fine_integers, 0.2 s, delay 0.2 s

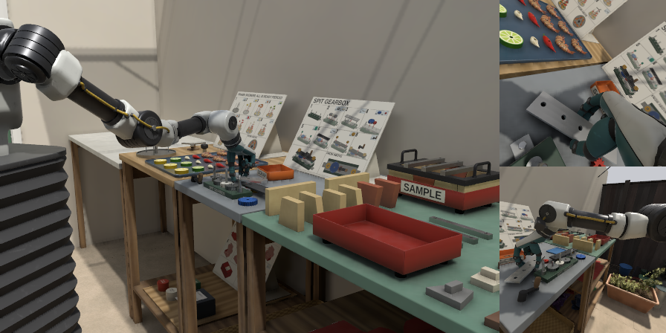R 682 -355 23, 1 0 -100, 99 -14 1, 41, tips 15 17 125, 24 73 126, 7 74 125, -10 40 66, -21 39 60. Base. Camera -783 -1009 386, 90 38 -20, 38 -92 -1
68174,-35472,2253,23646,20630,69,4118,1475,1699,12471,2404,7283,12590,654,7352,12534,-964,4036,6585,-2093,3941,5960,0,0,0

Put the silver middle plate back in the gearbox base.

68163,-35463,2203,23649,20635,66,2407,1675,3599,12071,2289,6270,12349,624,6418,12295,-960,4033,6122,-2007,3948,5546,-16,7,-1
